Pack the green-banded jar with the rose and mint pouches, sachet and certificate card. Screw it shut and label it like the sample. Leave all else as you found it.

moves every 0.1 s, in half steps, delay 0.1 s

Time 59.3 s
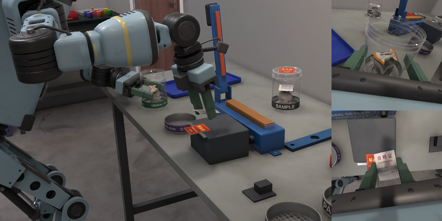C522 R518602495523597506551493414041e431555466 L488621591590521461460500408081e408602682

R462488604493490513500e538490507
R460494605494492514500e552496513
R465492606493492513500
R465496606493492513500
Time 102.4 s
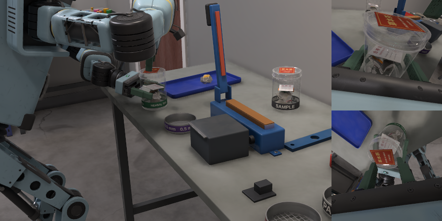C522 R483596589486592537483534408044e478553492 L488621591589520459458500409081e408602683

R502500508483502493500e529494534
R504502512472502490500
R503504514467502488500
R502506512465502489500
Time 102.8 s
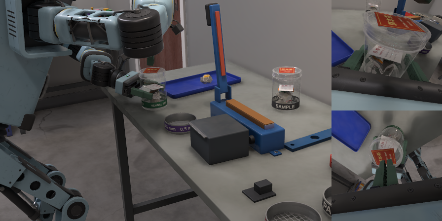C522 R483595590491596525483524404003e484552499 L488621591589520459458500409081e408602683

R501504511468502487500
R502502508477502490500
R503502505486502494500
R501502502492502497500
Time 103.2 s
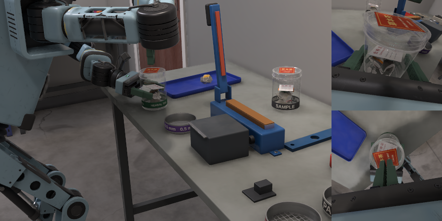C522 R483596593499600504482503402003e493552514 L488621591589520459458500409081e408602683

hold
hold
hold
R498504501
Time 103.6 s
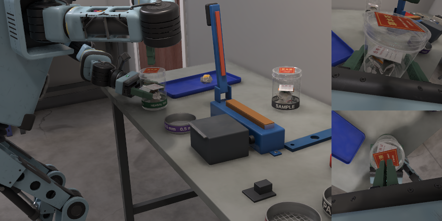C522 R483596593500600500481500402003e494552517 L488621591589520459458500409081e408602683

R498510501
R499518503
R497522504
R496522502
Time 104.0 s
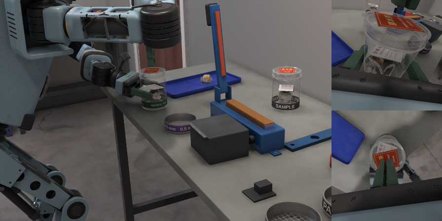C522 R483598593500600500481500402003e494553517 L488621591589520459458500409081e408602683

R498516501
R500510500
hold
R500504500
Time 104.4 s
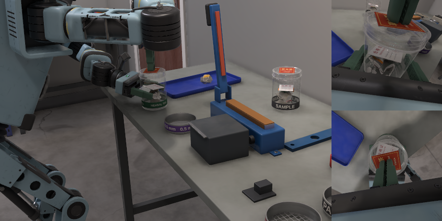C522 R483602593500600500481500402003e494554517 L488621591589520459458500409081e408602683

R500504500500500500515
hold
R500504500501500502530
hold
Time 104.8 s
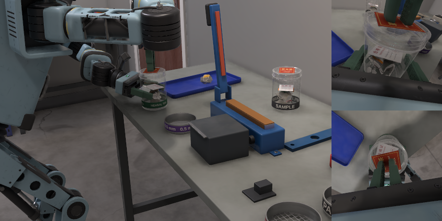C522 R483602593501600500481500402018e494554517 L488621591589520459458500409081e408601683

hold
hold
hold
hold
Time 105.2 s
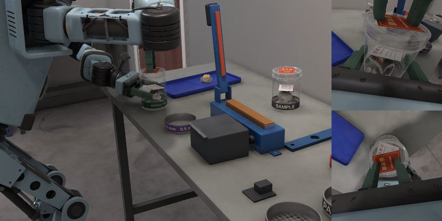C522 R483602594500600501481501402034e494554517 L488621591589521459458500409081e408601683

R499496498 L501500502498500501525
R501488497
R508474489 L495496503
R517464476500500500526 L487492505
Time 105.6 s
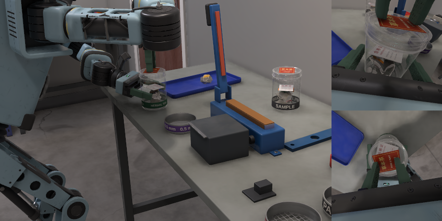C522 R483601593500600500481500402034e494554517 L488621591589521459458500409099e408601683

R529464456e478476453 L468484512
R542468437 L448478521
R547474430 L430476530
R545478431 L423476534
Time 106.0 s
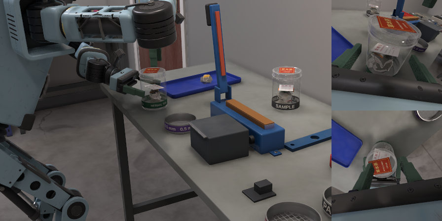C522 R489593584500600501481501402060e489550507 L481618593589521459458499409106e406601688

R534484448 L436480529
R521490466 L457486518
R510496485 L480494508
hold
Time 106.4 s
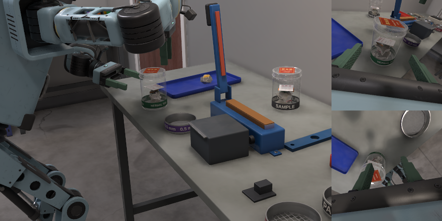C522 R496590573500600501481501402060e483550498 L468613599589521459458500409106e400601696

hold
hold
hold
hold
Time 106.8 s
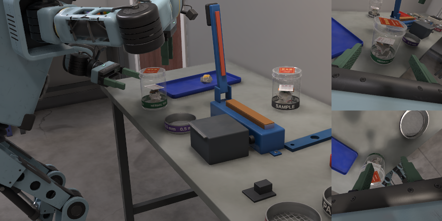C522 R497590573500600500481500402060e483550497 L467613600589521459458500409106e399601697

hold
hold
hold
hold
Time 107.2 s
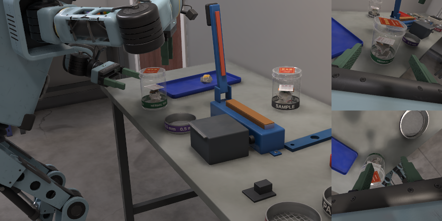C522 R497590573500600500481500402060e483550497 L467613600589521459458500409106e399601697

hold
hold
hold
hold
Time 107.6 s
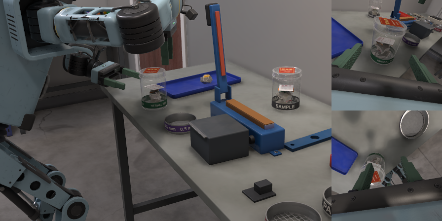C522 R497590573500600500481500402060e483550497 L467613600589521459458500409106e399601697

hold
hold
hold
hold
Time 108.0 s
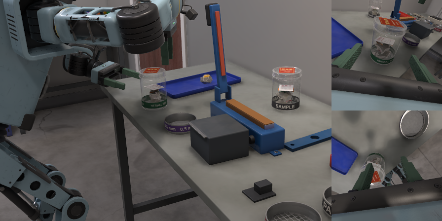C522 R497590573500600500481500402060e483550497 L467613599589521459458500409106e399601697

done
